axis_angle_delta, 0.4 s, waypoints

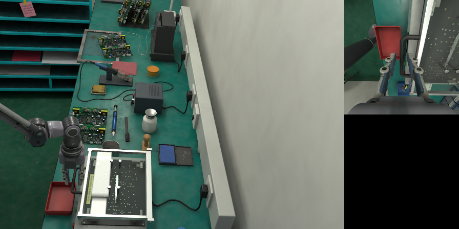R 319 -162 884, 0 0 -100, 71 -71 0, 30. Camera -198 -894 1911, 63 46 -63, 66 -74 13

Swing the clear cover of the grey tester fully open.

position: 0.0 0.0 0.0; gripper: 0.8
